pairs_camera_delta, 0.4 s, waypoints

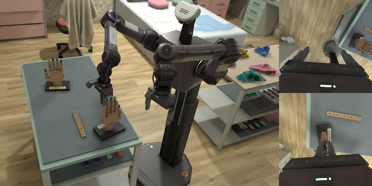R -200 52 1429, -10 80 59, -63 -51 59, 14. L 77 91 1101, -10 80 59, -69 -48 54, 110. Base. Camera 1978, 10 -80 -59

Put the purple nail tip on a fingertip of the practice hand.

R: position x=+14 y=-45 z=-16 | L: position x=+0 y=+0 z=+0 | base forward=+0 left=+0 turn_left=+0.0
